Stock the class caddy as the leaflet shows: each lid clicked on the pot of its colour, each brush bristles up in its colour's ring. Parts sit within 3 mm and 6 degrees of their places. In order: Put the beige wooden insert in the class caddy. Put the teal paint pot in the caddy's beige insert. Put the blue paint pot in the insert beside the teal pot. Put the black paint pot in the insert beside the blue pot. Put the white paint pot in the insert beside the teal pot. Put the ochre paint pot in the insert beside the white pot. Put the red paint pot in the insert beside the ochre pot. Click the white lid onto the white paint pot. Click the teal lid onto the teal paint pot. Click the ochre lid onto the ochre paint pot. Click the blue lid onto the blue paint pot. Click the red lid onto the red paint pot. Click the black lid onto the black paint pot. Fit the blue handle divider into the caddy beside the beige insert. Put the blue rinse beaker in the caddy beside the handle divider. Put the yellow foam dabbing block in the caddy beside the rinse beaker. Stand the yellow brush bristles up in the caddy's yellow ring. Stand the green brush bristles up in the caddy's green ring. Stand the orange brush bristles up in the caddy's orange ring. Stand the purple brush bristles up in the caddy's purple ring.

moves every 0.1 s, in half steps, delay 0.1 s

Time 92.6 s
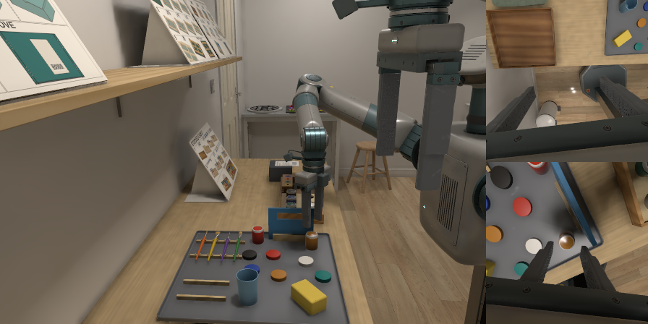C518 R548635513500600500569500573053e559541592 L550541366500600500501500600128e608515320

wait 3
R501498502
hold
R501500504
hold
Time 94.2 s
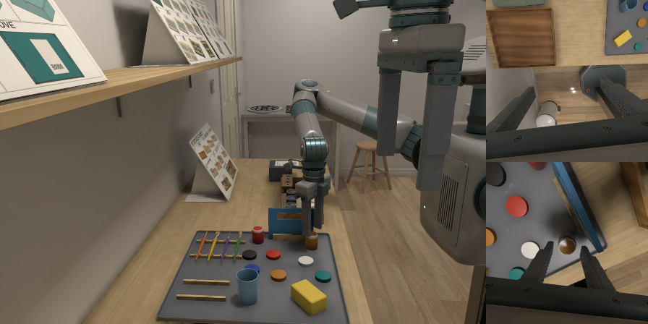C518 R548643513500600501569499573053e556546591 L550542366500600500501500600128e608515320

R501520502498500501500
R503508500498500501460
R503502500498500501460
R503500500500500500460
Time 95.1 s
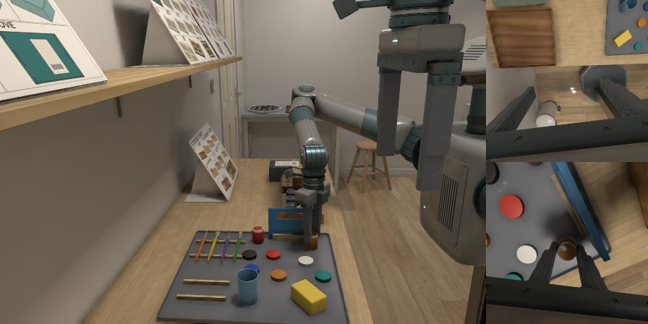C518 R548648513500600501569500573038e555549591 L550542366500600500501500600128e608515320

R501360502e550418511
R500340513500496500500e564420523
R501342533500490500500e579434537
R499384578499480498500e593482571
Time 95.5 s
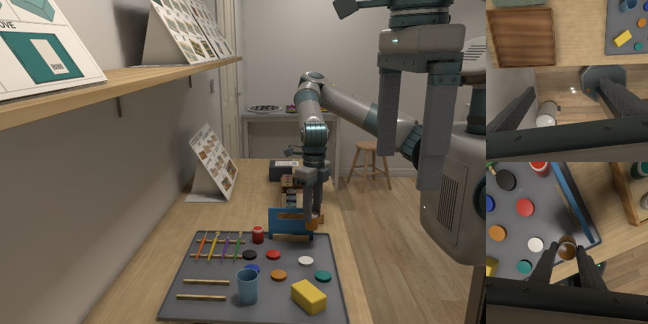C518 R547628513499600501568500573038e562537593 L550542366500600500501500600128e608515320

R497436623499470498500e607530598
R503488657500462497500
R513516672502456499500
R526532676503454500500
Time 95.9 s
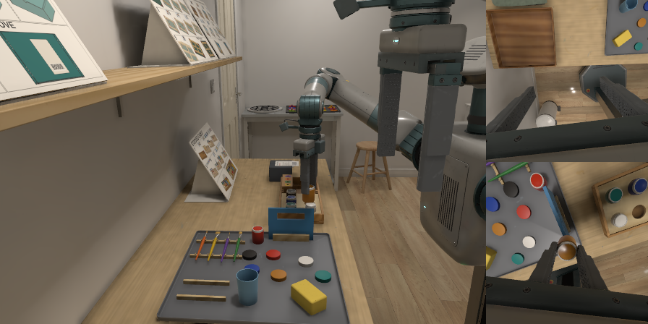C518 R547613529500600499557501582038e580538608 L550542366500600500501500600128e608515320

R537536673503454500500
R544542670503456500500
R546548663503458500500
R544566647503462500500
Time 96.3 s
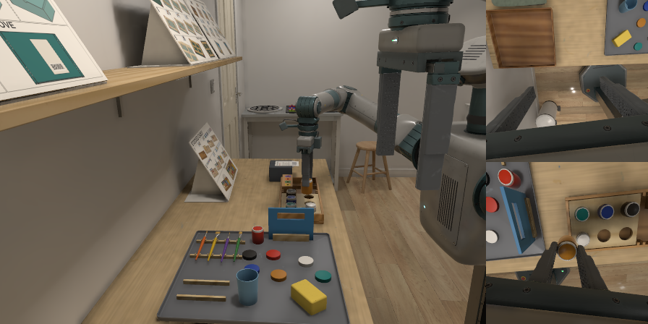C518 R551619558500600499533501594038e603558625 L550541366500600500501500600128e608515320

R539584625503468500500
R528590585503478500500
R516582549
R508554522503494500500
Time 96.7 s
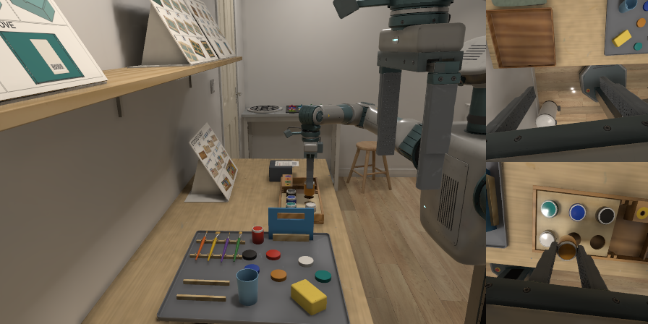C518 R557631579500600499515501599038e624574631 L550541367500600500501500600128e608515320

R503528507
hold
hold
hold
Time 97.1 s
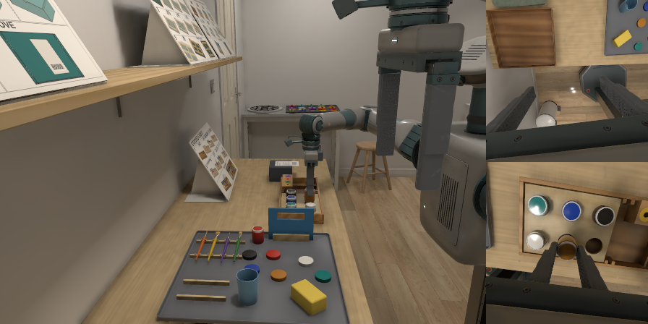C518 R558638582500600500512500599038e627577631 L550541366500600500501500600128e608515320

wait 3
R502496496
hold
hold
R502498499
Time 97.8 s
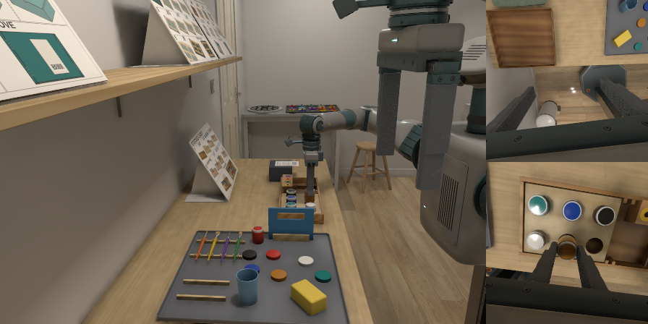C518 R558638582500600500513500599038e627577631 L550541366500600500501500600128e608515320

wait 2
R503500500
R504504499501500502500
R504512499
R504520499
R503526500
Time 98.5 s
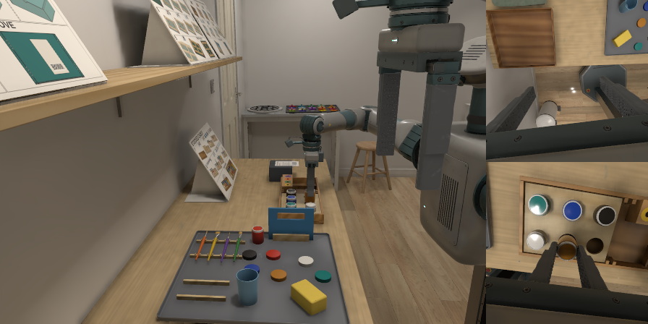C518 R558639582499600500512500599038e627577631 L550541366500600500501500600128e608515320

R503530500
R502532499498500501500
R503530500
R503522500
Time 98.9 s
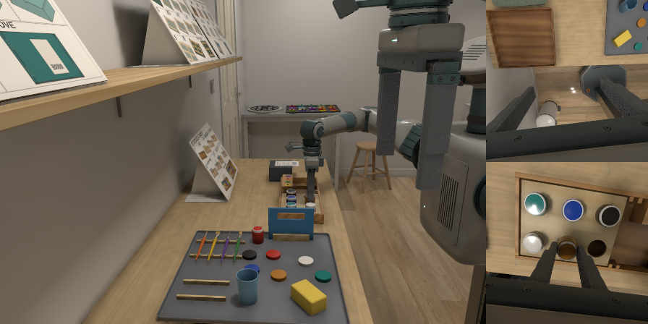C518 R558644582499600501512500599038e628578631 L550541366500600500501500600128e608515320

hold
hold
hold
hold
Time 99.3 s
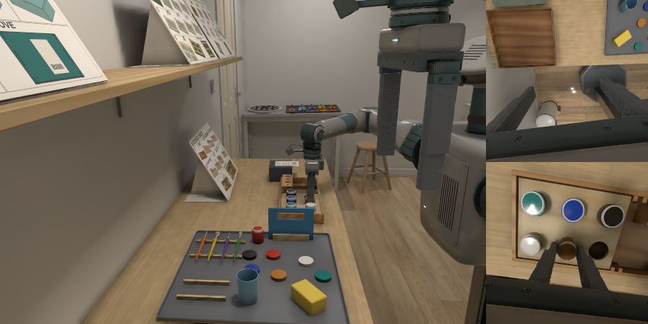C518 R558646582499600500512500599038e628578631 L550541366500600500501500600128e608515320

R502502499500500500510
R502502499500500500509
hold
hold
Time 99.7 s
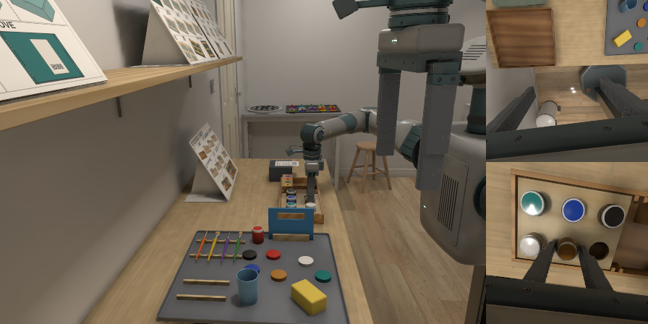C518 R558647582499600500512500599047e628578631 L550541366500600500501500600128e608515320

R502494499
R500472500
R499446498
R487412484
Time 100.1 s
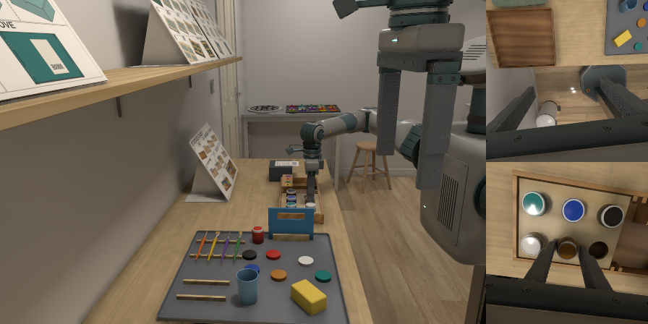C518 R558645582499600500512500599047e628578631 L550541366500600500501500600128e608515320

R471390467e443452492
R447390440500498500500e406420486
R424406418502498499503
R407430398502496499500
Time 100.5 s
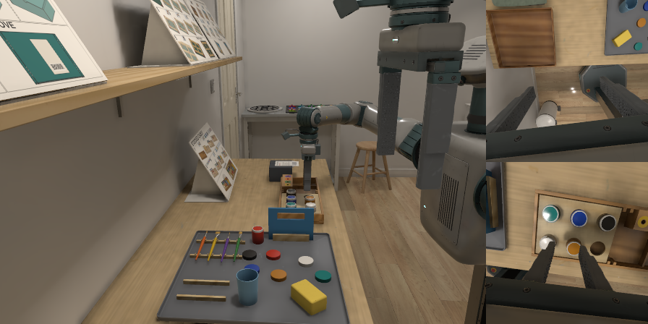C518 R552628576499600500512500599047e620572630 L550541367500600500501500600128e608515320

R397452388
R393472383499496498500
R391486380497496500500
R391496380498494501500e356440411
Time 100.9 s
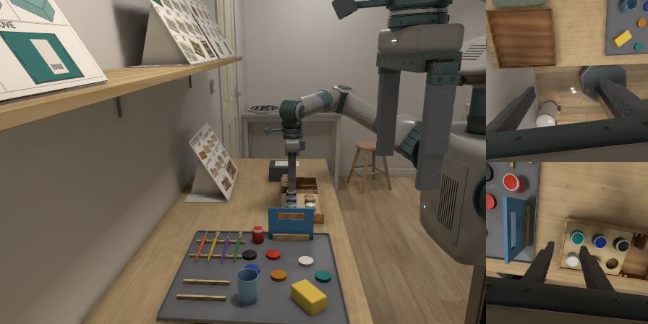C518 R535621558500600501510499599050e595554622 L550541366500600500501500600128e608515320

R391504380498494501503e363452403
R393510383e370466399
R397520388498496501500e381482400
R411540402
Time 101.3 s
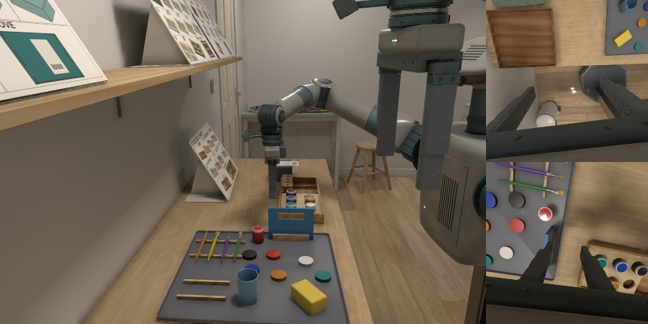C518 R517621538501600501507499600053e572545606 L550541366500600500501500600128e608515320

R429562421
R455572451
R478568479
R493548495
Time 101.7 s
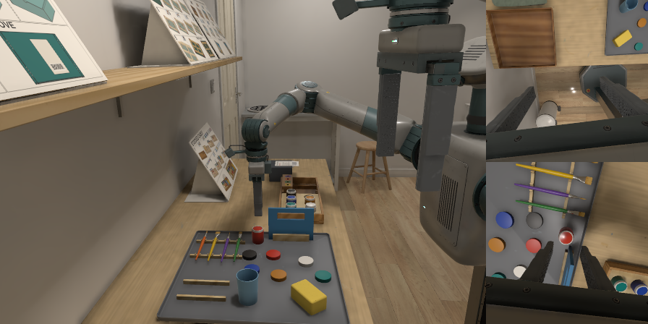C518 R506631525501600501506499600053e557547592 L550542366500600500501500600128e608515320

hold
hold
R501502502498498501500
hold
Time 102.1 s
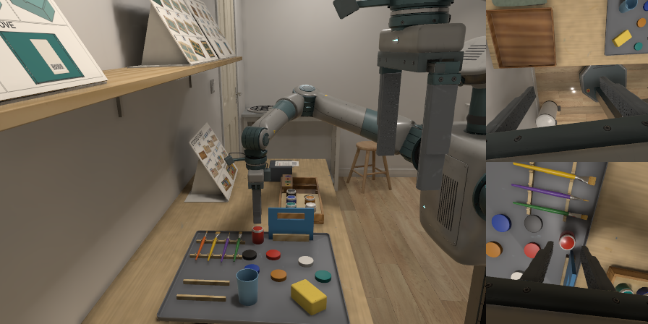C518 R505635525500600500506500600053e555550592 L550541366500600500501500600128e609515320

hold
hold
R503518503
R503540503
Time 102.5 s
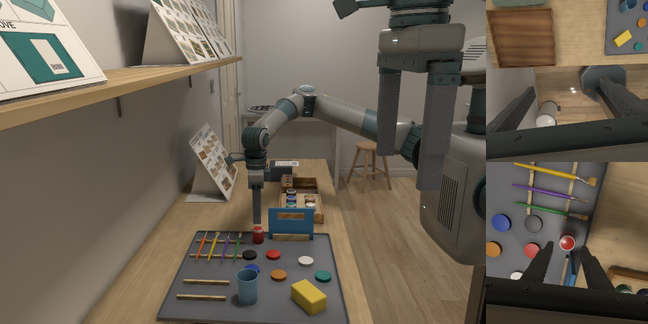C518 R505636525500600500505500600053e555550592 L550541366500600500501500600128e608515320

R503558503500502500500
R501562502e487526493
R503552500
R503538500
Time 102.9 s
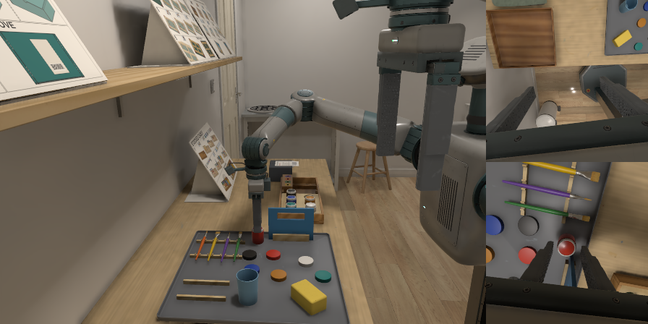C518 R505645525500600500506500600053e554554592 L550542366500600500501500600128e608515320

hold
R503508500501500502460
R501502502501500502460
R501500502500500500461
